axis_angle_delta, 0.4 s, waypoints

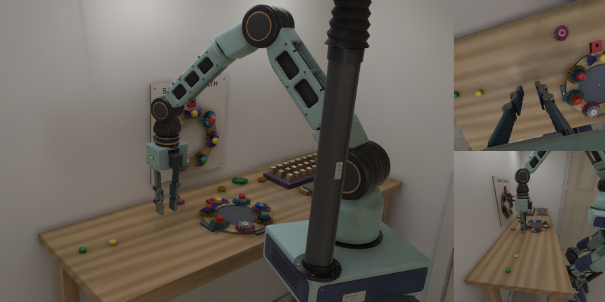R 448 303 855, 1 0 -100, 36 -93 0, 32. Base. Camera -780 593 1490, 88 -33 -35, -33 -94 5

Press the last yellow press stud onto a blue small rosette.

position: -4.6 14.4 -1.5; rotation: -0.12 0.91 0.41 1.2
base: 0.0 0.0 0.0
